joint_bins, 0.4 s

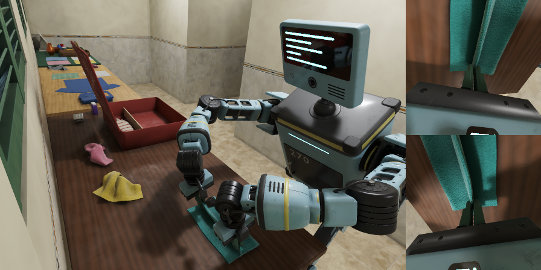R joints 129 20 -109 74 114 -87 -40, 548 -122 37, -27 0 -96, 96 -1 -27, 5. L joints 129 13 -109 69 116 -87 -40, 551 82 38, -27 1 -96, -96 2 27, 4. Torso joints 354. Base. Camera 946 422 654, -51 -73 -45, -83 55 6

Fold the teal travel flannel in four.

121 120 129 107 130 123 114 11 122 119 124 106 133 124 115 9 129 128 128 128
